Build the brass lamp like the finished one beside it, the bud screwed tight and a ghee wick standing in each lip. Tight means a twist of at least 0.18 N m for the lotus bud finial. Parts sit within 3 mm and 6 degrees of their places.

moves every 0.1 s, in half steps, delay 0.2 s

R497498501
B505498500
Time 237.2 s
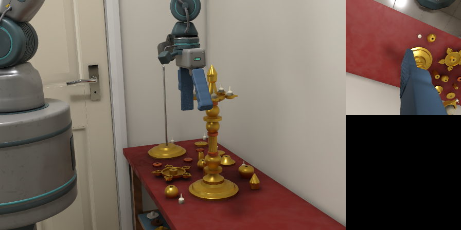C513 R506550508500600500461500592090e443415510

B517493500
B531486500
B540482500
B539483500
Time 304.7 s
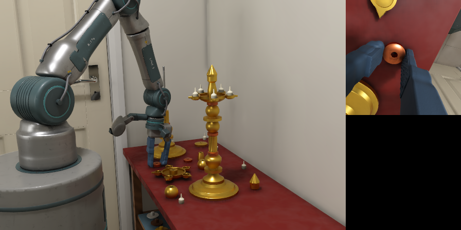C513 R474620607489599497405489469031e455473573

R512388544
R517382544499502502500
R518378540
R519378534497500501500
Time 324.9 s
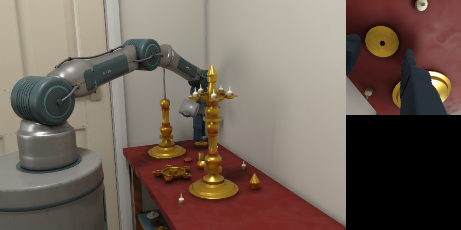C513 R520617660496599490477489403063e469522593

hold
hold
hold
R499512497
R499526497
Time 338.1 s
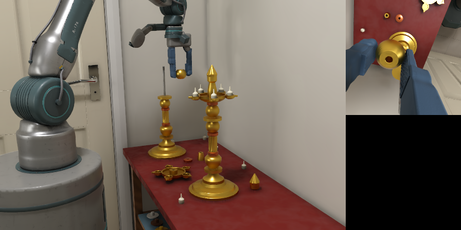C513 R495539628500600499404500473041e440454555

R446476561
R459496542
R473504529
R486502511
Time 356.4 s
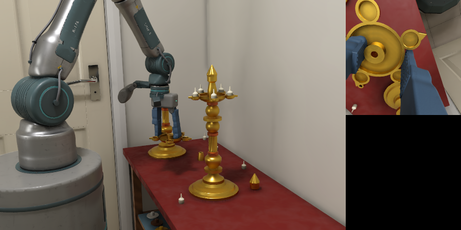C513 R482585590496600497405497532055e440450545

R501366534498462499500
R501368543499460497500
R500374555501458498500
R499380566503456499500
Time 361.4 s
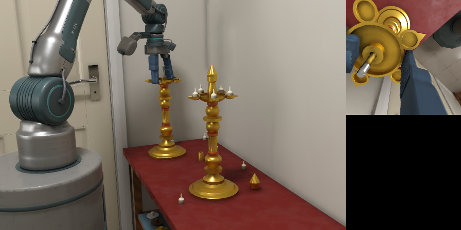C513 R479549637499600499432498426064e436454559

R503422493498498499500
R511448486
R535484470496500498500
R559508453495500497500
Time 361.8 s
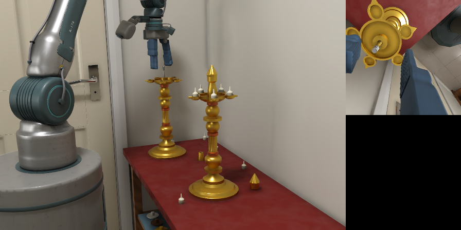C513 R479534636499600498433498426043e435452556

R578536440495502497500
R586554437496504500500
R582574442496506500500
R575584450496508500500
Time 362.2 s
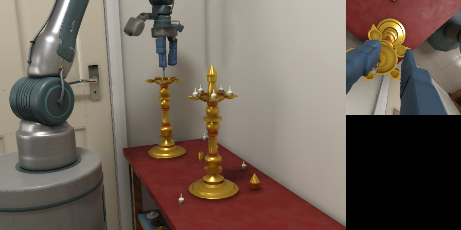C513 R492538627500600495432496427035e441453554

R563598462497510501500
R553606473497510501500
R541614484497510501500
R532618493496510503500
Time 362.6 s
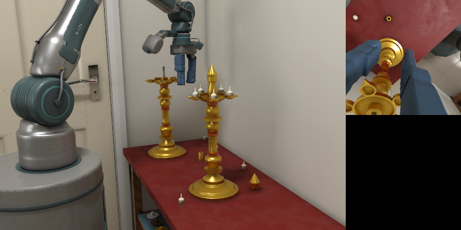C513 R507556618498600493428493431035e451459557

R523620502498510504500
R515622510498512504500
R511622514500514504500
R510620516500514504500
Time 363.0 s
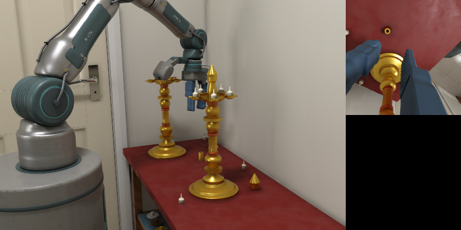C513 R513581618495599491424490436035e461471565

R513612511502512505500
R512600503503512504500
R508574497503510504500
R504546497504506502500
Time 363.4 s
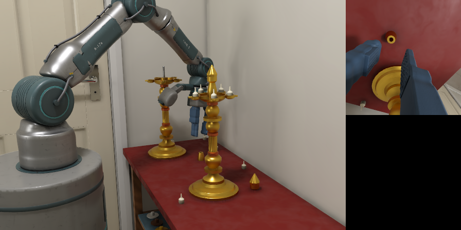C513 R516605621490599491419486444035e470486573

R501518498
hold
hold
hold
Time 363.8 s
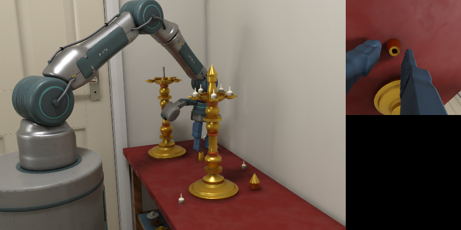C513 R517614621488599492417486447035e473489574

hold
hold
R500496500
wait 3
R496520494
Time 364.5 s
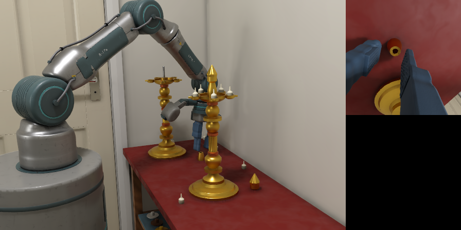C513 R517614621488599493417486447035e473490574

R495542491
R495552491
R498540495500500500483
R499522497
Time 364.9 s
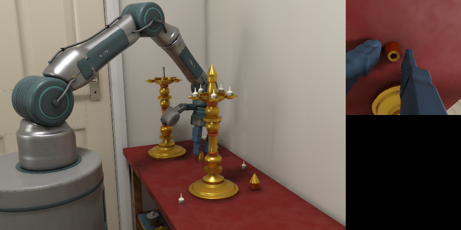C513 R516621620488599492417486447035e474493575

R501506498
R499500497
hold
hold
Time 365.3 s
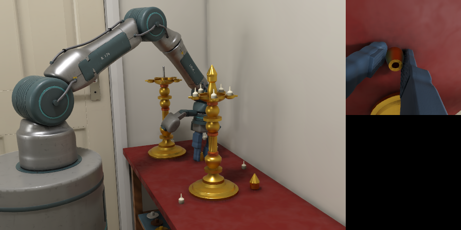C513 R517624620488599492417486447027e475495576

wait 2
R498478499
R496452498500502500500
R492412498500506500500
R486386497498508499500
R482366496496508500500
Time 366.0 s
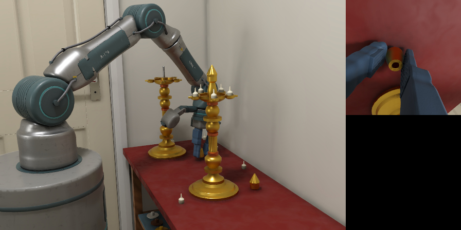C513 R516616620488599492416486448027e473490574

R479364492495506502500
R481362489495508502500
R482362487496508500500
R483360489496508500500
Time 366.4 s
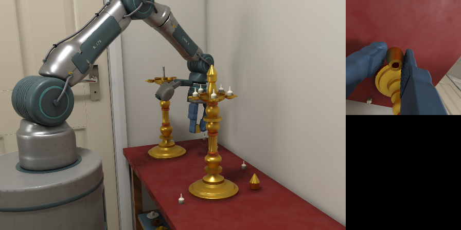C513 R512589619488599490413485453027e464475567

R481362493497508501500
R477364502497510501500
R470368512500512500500
R457376530501512498500
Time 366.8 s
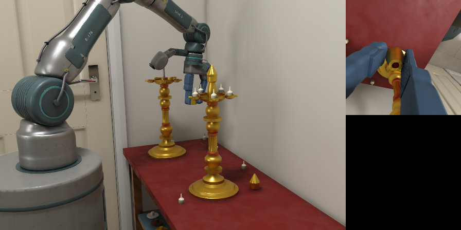C513 R508562618487599489410484459027e456464560

R446388547503512499500
R432410567504514500500
R424432579504514500500
R424456579504510500500
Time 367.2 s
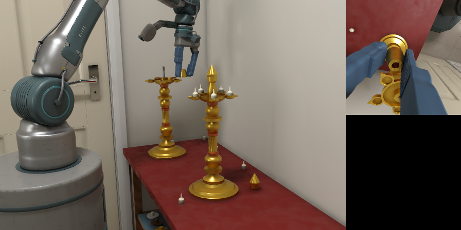C513 R498539627487599492407485468027e448459559

R433474570506508501500
R450492552505506503500
R468500533504504502500
R486502515
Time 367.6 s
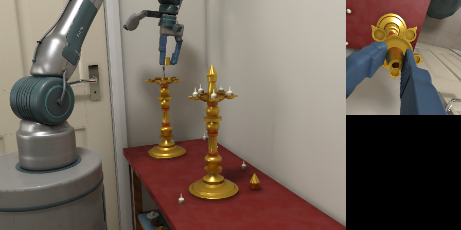C513 R485533642487599495405486473027e443460565

R494498504
hold
hold
hold
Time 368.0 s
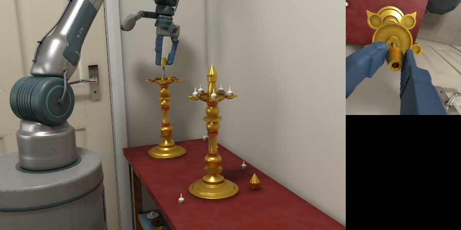C513 R483534644487599496405486474027e443461566

R499500497
R499504497
R500508496
R500508496
R499508497
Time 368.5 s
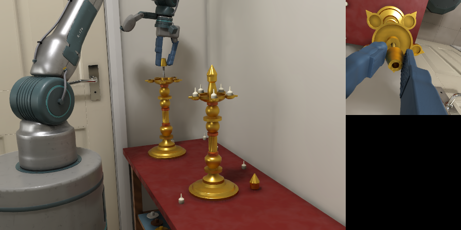C513 R483535644487599496405486474027e443461566

R499508497
R497506496
hold
hold
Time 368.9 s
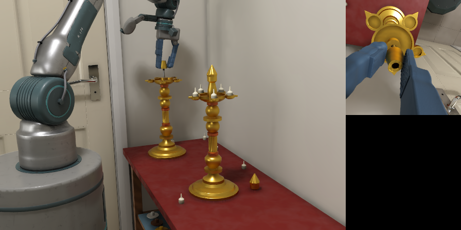C513 R483538644487599496405486474027e443461566

R499496497
hold
R499500497
R499518497
R499536497
R499542497
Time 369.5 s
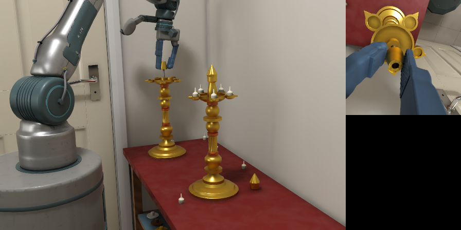C513 R483539644487599496405486474027e443461566

R497534496500500500510
R497518496500500500508
hold
hold
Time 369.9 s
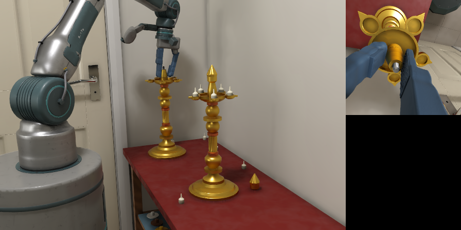C513 R483546644486599496405486474027e444462567

hold
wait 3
R496478498503500499503
R495456497
R494432495
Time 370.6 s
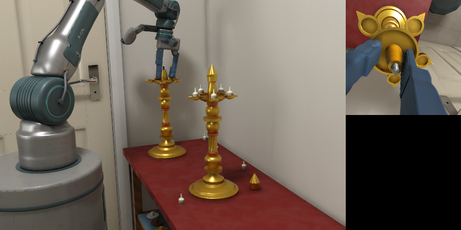C513 R483546644486599496405486474035e444462567

R496426494
R511438487500496500500
R527458476500490500500
R552470452503486499500
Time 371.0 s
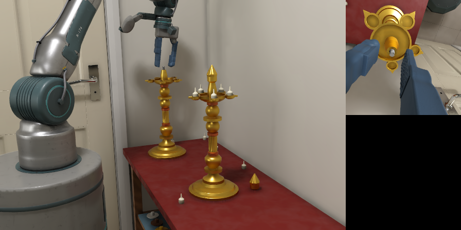C513 R483533643487599497405487473038e442460565

R573474431507484499500
R588480416509482500500
R592486411507482499500
R590496410507482499500
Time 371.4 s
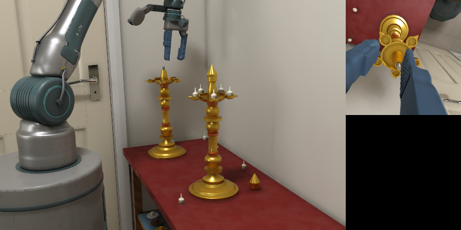C513 R496528631487599499408488462038e446457557

R587500409507482499500
R585508403506480501500
R583514402504480500500
R581522402504482500500
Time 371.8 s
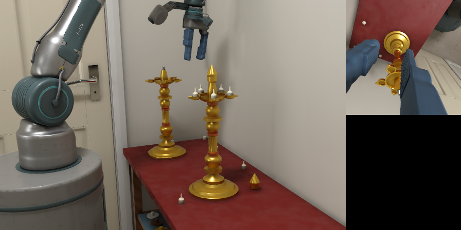C513 R514528613486599503414490449038e452456549

R579526403504482500500
R574534403506482501500
R571538403507482499500
R567546404507482499500
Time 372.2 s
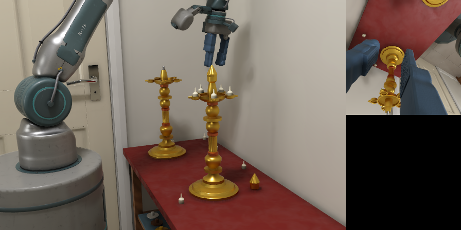C513 R529533596485599505421491439038e458457544

R564552404504484500500
R559562406504484502500
R554568408504486500500
R547576412504488500500
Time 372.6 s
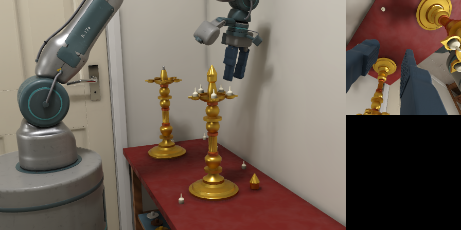C513 R544545575483598508430494428038e469462535

R540582417506490501500
R532590424506492501500
R524596432506494501500
R515602443505498503500
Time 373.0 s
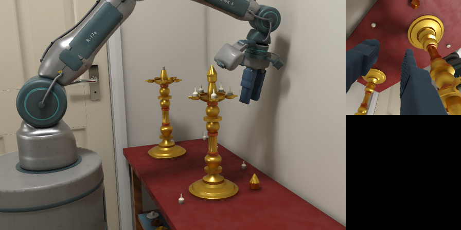C513 R553559560481598511436496423038e477466531

R508608453505502503500
R501616465507506503500
R494618475507508503500
R492616485506508505500
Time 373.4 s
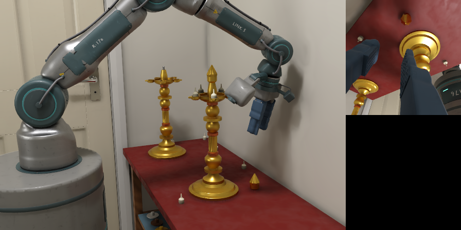C513 R556584548478596517436499423038e488476524

R492602494506506505500
R494576499507504503500
R496546500504502502500
R496518500
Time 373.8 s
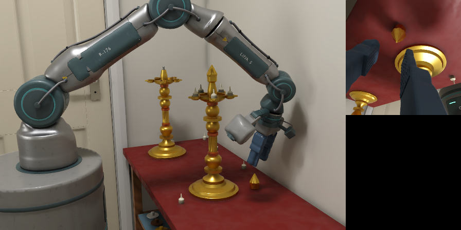C513 R555605546475594523433500426038e496487522

R496504503500500500500
hold
hold
hold
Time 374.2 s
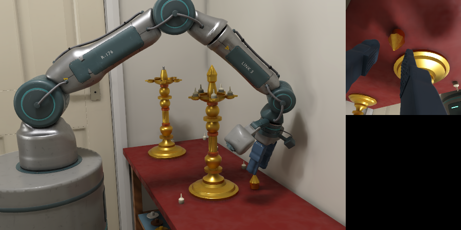C513 R555608546474594523433500426038e497489522

hold
hold
R496498503
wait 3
R494510504
R489528504
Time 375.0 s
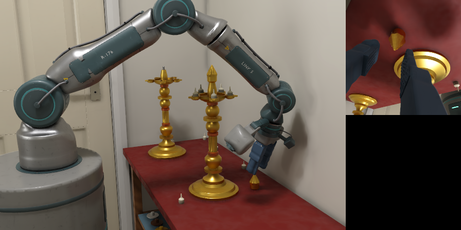C513 R555608546474594523433500426038e497489522

R489548504
R495556502
R497548501
R497532501500500500484
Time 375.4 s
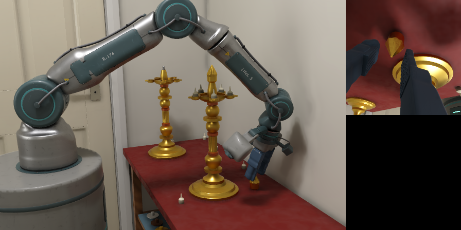C513 R553617547474594523433500426038e500494523

R499514502
hold
hold
hold
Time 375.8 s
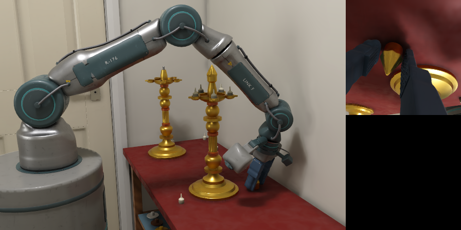C513 R554622547474594523433500426030e501497523

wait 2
R497478501498500499490
R498454499499498497500
R501418498502496496500
R501394494502494496500
